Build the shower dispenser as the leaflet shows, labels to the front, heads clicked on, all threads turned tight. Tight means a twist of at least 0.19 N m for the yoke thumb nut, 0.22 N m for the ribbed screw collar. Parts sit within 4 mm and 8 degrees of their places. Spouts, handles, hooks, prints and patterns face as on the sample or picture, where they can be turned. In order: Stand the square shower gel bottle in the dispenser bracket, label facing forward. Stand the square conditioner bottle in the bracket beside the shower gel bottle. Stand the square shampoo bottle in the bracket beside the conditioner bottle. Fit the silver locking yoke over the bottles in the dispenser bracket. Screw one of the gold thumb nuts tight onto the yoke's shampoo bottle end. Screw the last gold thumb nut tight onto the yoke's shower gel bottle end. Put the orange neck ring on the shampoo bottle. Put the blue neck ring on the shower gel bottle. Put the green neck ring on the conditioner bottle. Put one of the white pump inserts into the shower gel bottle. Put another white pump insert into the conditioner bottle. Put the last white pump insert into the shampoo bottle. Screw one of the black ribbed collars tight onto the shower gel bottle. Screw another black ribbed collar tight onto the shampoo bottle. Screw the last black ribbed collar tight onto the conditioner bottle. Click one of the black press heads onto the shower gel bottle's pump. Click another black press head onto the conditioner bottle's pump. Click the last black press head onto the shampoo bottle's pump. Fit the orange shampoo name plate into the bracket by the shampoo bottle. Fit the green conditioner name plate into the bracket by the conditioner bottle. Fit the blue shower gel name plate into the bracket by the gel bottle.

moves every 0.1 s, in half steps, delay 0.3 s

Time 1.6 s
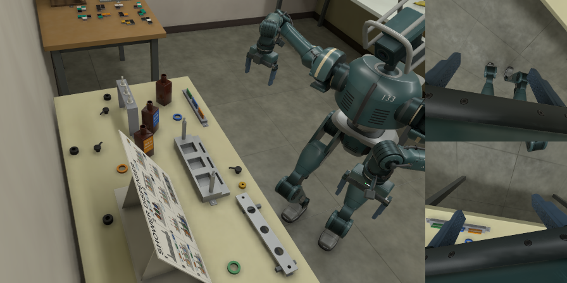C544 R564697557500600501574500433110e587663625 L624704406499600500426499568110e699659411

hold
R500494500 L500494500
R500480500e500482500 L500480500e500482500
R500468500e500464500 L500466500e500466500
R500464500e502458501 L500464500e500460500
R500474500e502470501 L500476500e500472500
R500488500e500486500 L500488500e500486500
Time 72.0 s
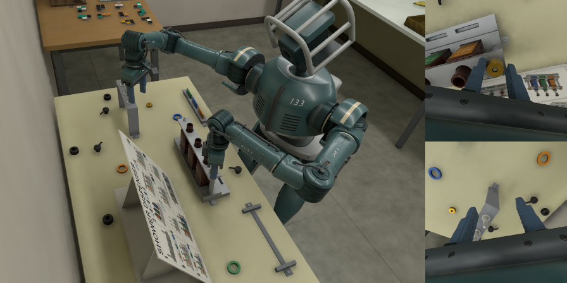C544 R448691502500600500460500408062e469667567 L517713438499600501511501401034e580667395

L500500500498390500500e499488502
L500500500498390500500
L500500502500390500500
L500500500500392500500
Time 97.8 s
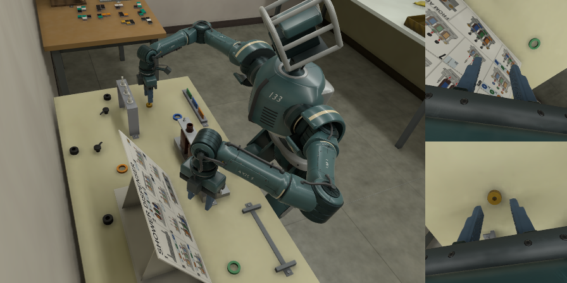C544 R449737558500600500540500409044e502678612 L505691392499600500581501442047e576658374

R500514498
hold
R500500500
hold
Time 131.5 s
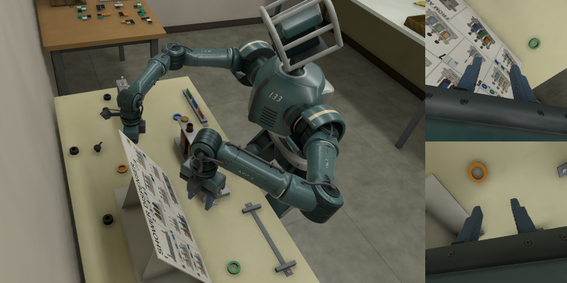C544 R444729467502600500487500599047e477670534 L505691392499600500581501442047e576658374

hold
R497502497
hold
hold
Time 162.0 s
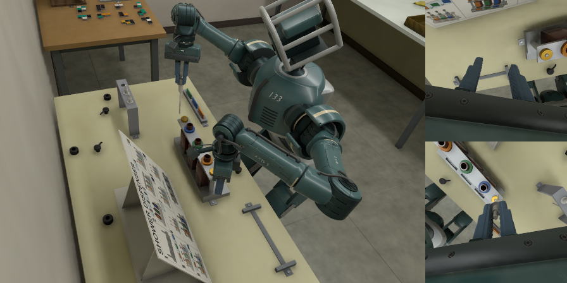C544 R492668492499598480400500505012e483643573 L520692404499600501496499600044e586653372

R510512491 L503498487
L501500496
hold
L500500500
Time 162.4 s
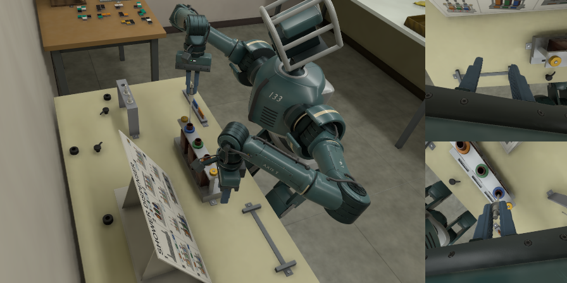C544 R496671488500598480400501503012e482643568 L522691399499600501490499600044e590654372

R498502500
R498504500
R498508500
R500514500
R500526500
R500542500
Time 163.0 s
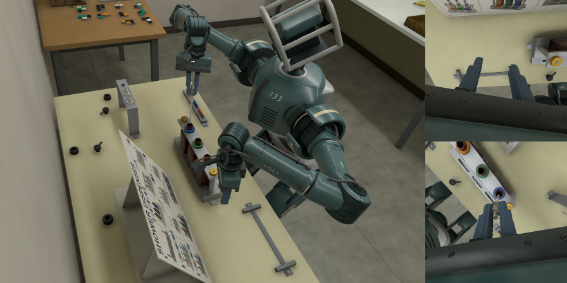C544 R496672488500598479400501503012e482643568 L522691399499600501490499600044e590654372

R500556500
R500562500
R500564500
R500562500e496522509
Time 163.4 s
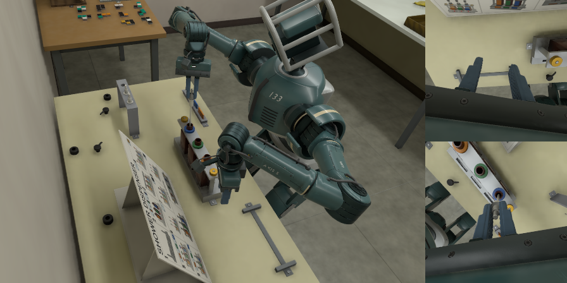C544 R496681488500598479400501503012e481647570 L522691399499600501490499600044e590654372

R500560500
R500548500
R498536500
R500530500
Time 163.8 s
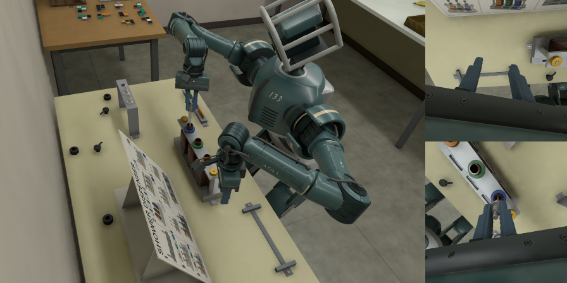C544 R496693488500598479400501503012e480653571 L522691399499600501490499600044e590655372

R500528500
R500524500
R500522500
R500518500
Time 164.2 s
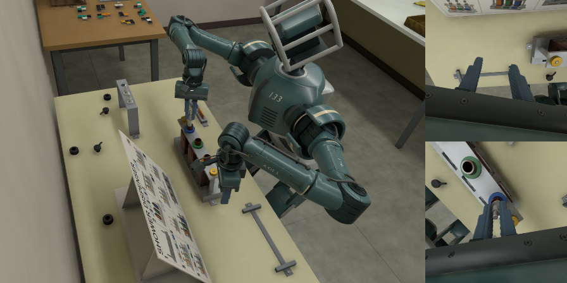C544 R497701488500598479400501503012e479657572 L522691399499600501490499600044e590655372

R500512500
R500508500
hold
R500502500
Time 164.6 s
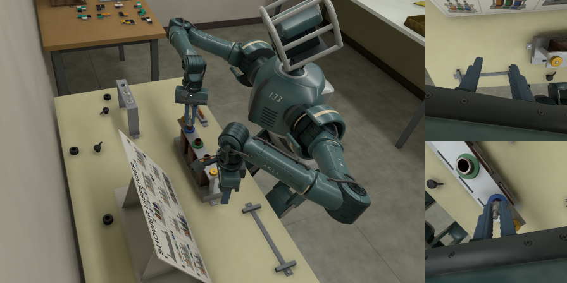C544 R497705488500598479400501503012e478658572 L522691399499600501490499600044e590655372

hold
hold
hold
R500500500500500502523
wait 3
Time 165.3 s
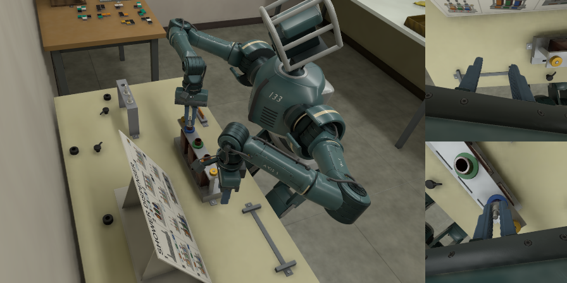C544 R497706488500598479400501503012e478659572 L522691399499600501490499600044e590655372

hold
hold
R500498500
R500482500
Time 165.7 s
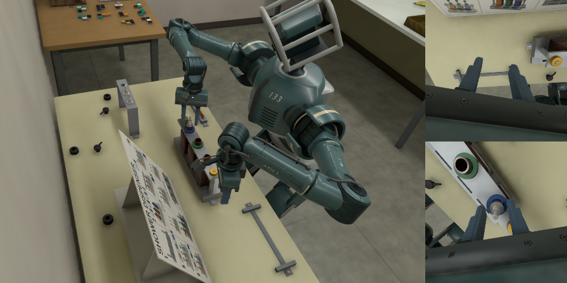C544 R497706488500598479400500503035e478659572 L522691399499600501490499600044e590655372

R498460500
R493436504
R485424512
R460434529
R435454544500502498500
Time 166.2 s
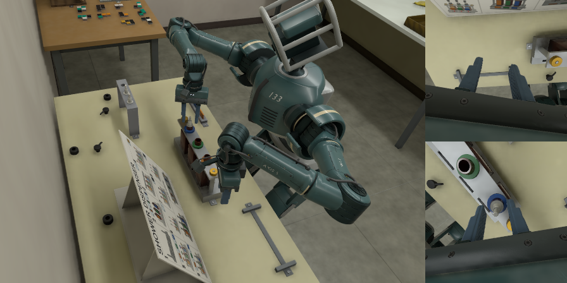C544 R496698488499598479400500503035e479655572 L522691399499600501490499600044e590655372

R419476554500504498500e518506553
R416494559500504500500
R416506559500504502500
R414512559
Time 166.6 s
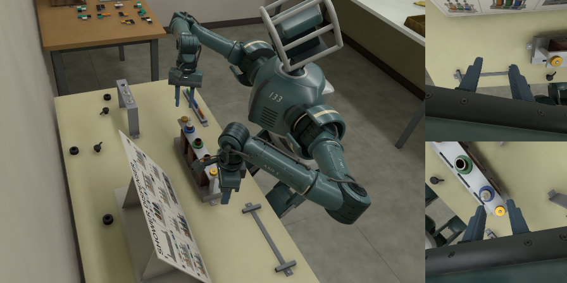C544 R486687495500598479400501504035e482654580 L522691399499600501490499600044e590655372

R414514557500504500500
R416514557
R416516557502504501500
R416514557502504501500
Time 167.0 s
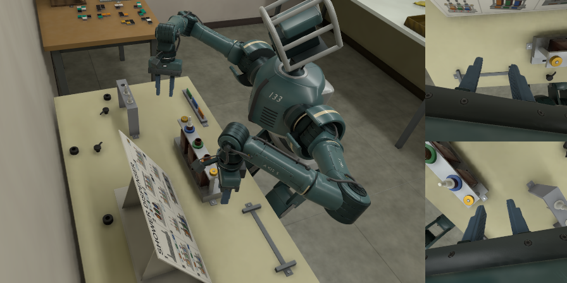C544 R465689509499598479400501507035e485659589 L522691399499600501490499600044e590655372

R416516559500504500500
R417514556500504500500
R428512550500504502500e500500500
R438512541e500496498
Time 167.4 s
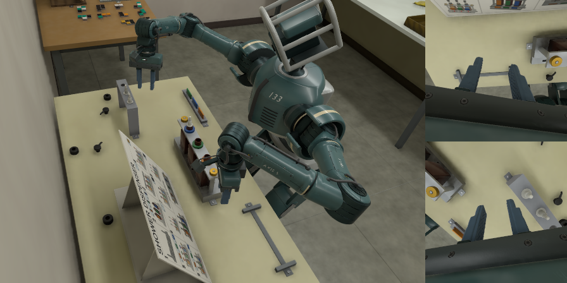C544 R449692520499598480400501509035e487662592 L522691399499600501490499600044e590655372

R452508531
R466506521
R484504510
hold
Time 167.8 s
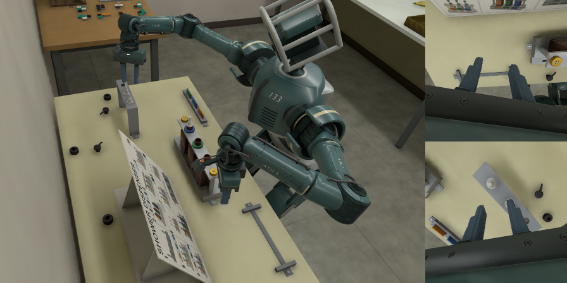C544 R434695530498598479401501511035e486662592 L522691399499600501490499600044e590655372

R500500500
hold
R500502500
R500516500
R502534500
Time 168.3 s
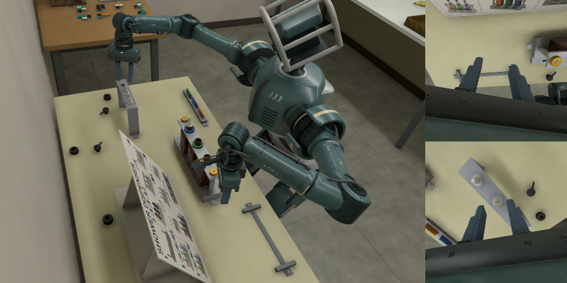C544 R431695532498598480401500511035e486662591 L522691399499600501490499600044e590655372

R500548500
R500554500
R500546500
R500530500
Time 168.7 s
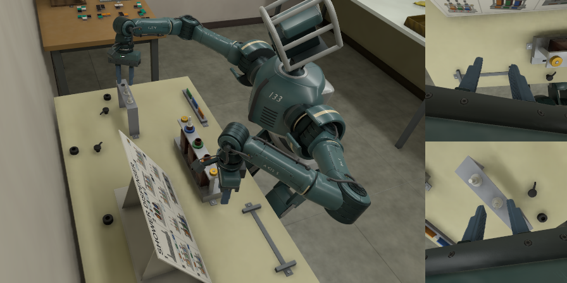C544 R431702532498598480401500511035e486665592 L522691399499600501490499600044e590655372

R500514500
hold
hold
hold
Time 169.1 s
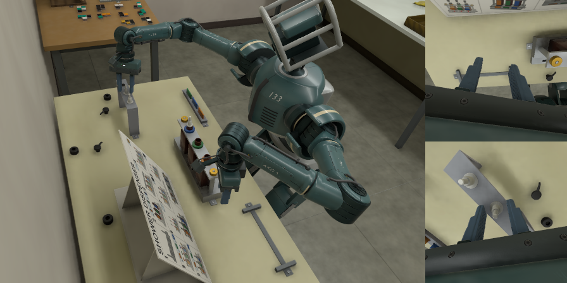C544 R431709532498598480401500511035e487667593 L522691399499600501490499600044e590655372

R500500500500500500465
hold
hold
hold
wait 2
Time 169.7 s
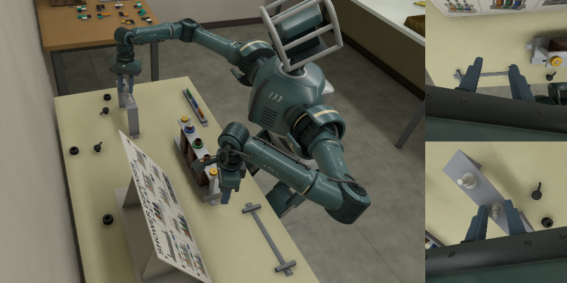C544 R431709532498598480401500511020e487667593 L522691399499600501490499600044e590655372

hold
hold
R500478500
R500454500
R500428500
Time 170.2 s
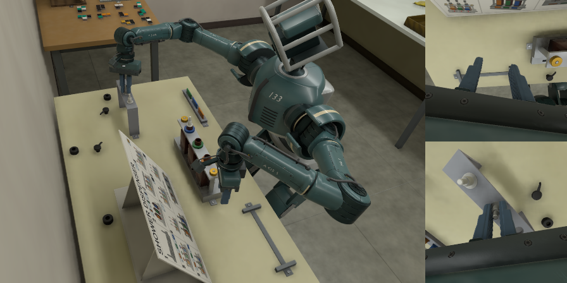C544 R431709532498598480401500511012e487667593 L522691399499600501490499600044e590655372

R500410500
R502398500
R503396497
R513402488
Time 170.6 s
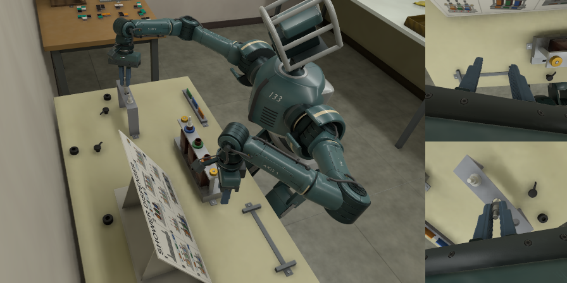C544 R431692532498598479401500511012e486663591 L522691399499600501490499600044e590655372

R530418474
R554446453e503468489
R572472436500498500500
R579490430500494498500
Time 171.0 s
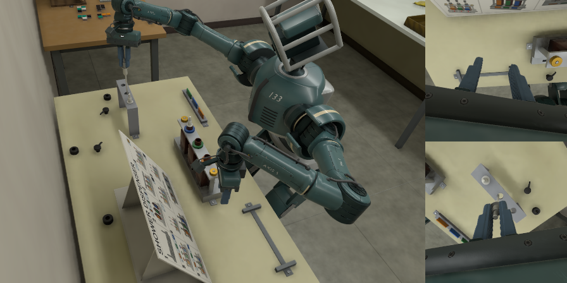C544 R434674529498598480401500511012e485654586 L521691399499600501490499600044e590655372

R581496430500494498500
R583504429500494498500
R583508429500492500500
R583512429500492500500
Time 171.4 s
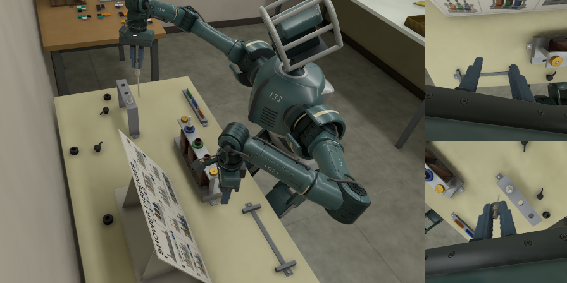C544 R450670515498598480400500509012e485651584 L522691399499600501490499600044e590655372

R581512430500494498500
R581510430500494498500e492484461
R581504430500492498500e492478454
R581496430500492500500e494474446
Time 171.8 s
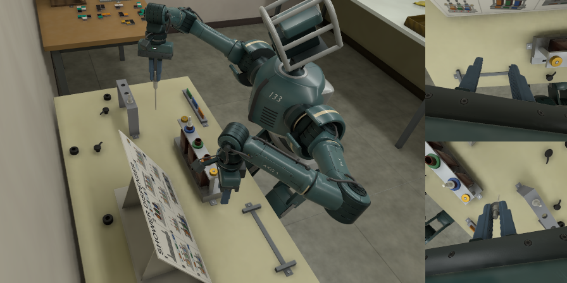C544 R470673498500598480400500503012e483650578 L522691399499600501490499600044e590655372

R581490430500494500500
R579484430500494500500
R579480430498494499500
R570484436498494499500
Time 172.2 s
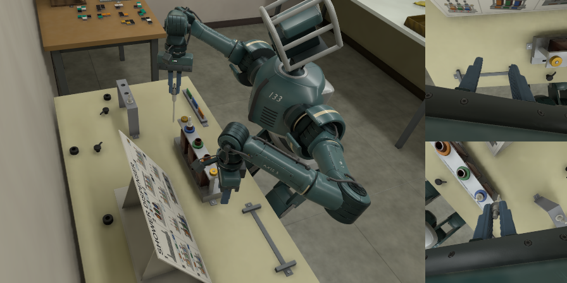C544 R486672485501598481400500499012e481644566 L522691399499600501490499600044e590655372

R561492447
R542506462
R524516479500500500500
R508514492
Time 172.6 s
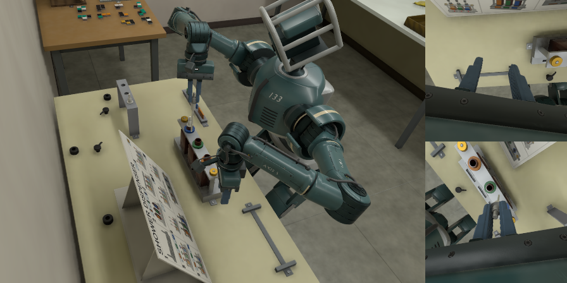C544 R501669471502598480400501495012e483639552 L522691399499600501490499600044e590655372

hold
R500502500
hold
hold
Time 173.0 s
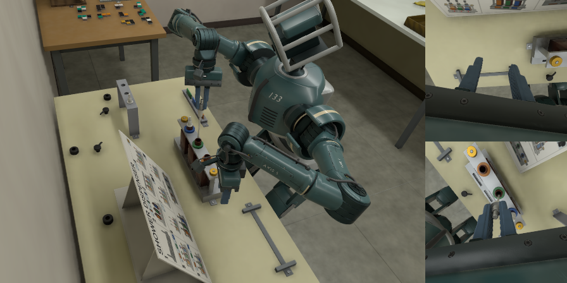C544 R505671469502598480400501495012e483639548 L522691399499600501490499600044e590655372

hold
R500502500498500500500
R500506498
R500514500498500499500
R500526500
R498542500
